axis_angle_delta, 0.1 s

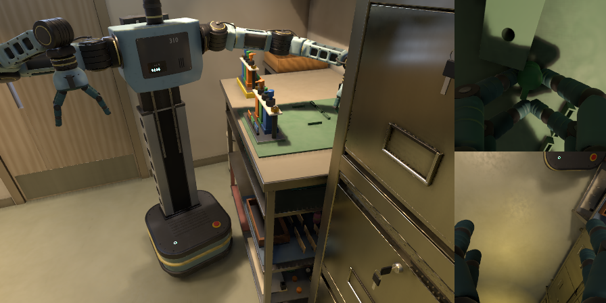R 302 -328 1093, 0 0 -100, 0 100 0, 112, tips 19 -66 131, 19 66 131, -19 66 131, -19 -66 131. L 453 622 892, 0 0 -100, -6 -100 0, 15, tips 18 15 130, 19 -16 131, -19 -5 127, -19 6 127. Base. Camera 1177 -307 1402, -76 39 -52, 48 87 -6

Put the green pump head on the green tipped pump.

right rotation: -0.07 0.99 -0.09 0.1
left position: -1.2 -2.5 3.4; rotation: -0.02 0.07 1.00 8.0; gripper: 0.0; thumb: 0.0 -1.6 -0.7; index: 0.0 2.7 -1.4; middle: 0.0 1.4 -0.8; ring: 0.0 -1.4 -0.8
base: 0.0 0.0 0.0
